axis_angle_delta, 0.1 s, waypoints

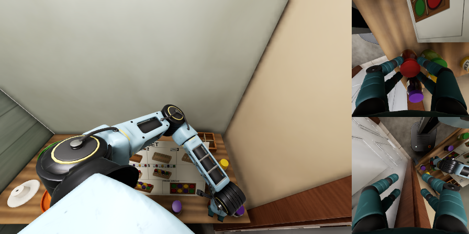R 260 -230 497, 0 0 -100, 0 100 0, 45, tips 19 -31 131, 19 30 131, -19 30 131, -19 -30 131. L 299 -20 67, 10 0 -99, 93 34 10, 25, tips 18 20 131, 19 -21 131, -19 -24 131, -19 21 131. Base. Head 40 45. Camera 113 51 707, 54 45 -71, 64 -77 0

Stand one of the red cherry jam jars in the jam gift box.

right position: 0.0 0.0 0.0; gripper: 4.5; thumb: 0.0 0.0 0.0; index: 0.0 0.0 0.0; middle: 0.0 0.0 0.0; ring: 0.0 0.0 0.0
left position: 0.0 0.0 0.0; rotation: -0.53 0.02 0.85 0.5; gripper: 2.2; thumb: 0.0 -0.3 0.0; index: 0.0 0.2 -0.1; middle: 0.0 0.3 -0.1; ring: 0.0 -0.3 -0.1
base: 0.0 0.0 0.0
head: -0.5 -0.2
